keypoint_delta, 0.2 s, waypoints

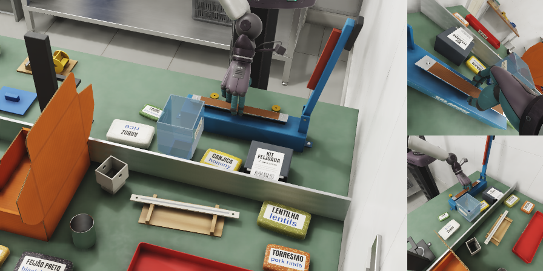R 146 1142 1254, 0 100 0, -27 0 -96, 27, tips 15 25 124, 24 68 126, 6 68 125, -10 41 57, -22 41 52. Base. Camera 2055, 3 71 70, 100 -4 0

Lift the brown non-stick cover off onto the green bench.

R500492500496499486504499515t501515496i499492498m500493497r500500499l500500500 B500500500
